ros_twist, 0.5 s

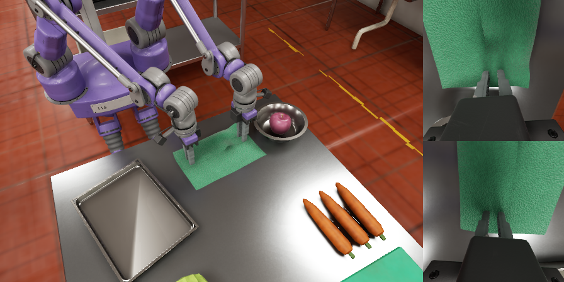R 452 125 814, 0 0 -100, 100 7 0, 14. L 445 319 815, 0 -1 -100, -99 -15 0, 14. Camera 1007 -34 1576, -59 25 -77, 43 90 -4

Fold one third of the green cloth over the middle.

right_twist: {linear: {x: 0.000, y: -0.003, z: 0.000}, angular: {x: 0.00, y: 0.00, z: 0.00}}
right_gripper: {position: 0.014}
left_twist: {linear: {x: -0.001, y: 0.008, z: 0.000}, angular: {x: 0.00, y: 0.00, z: 0.00}}
left_gripper: {position: 0.014}
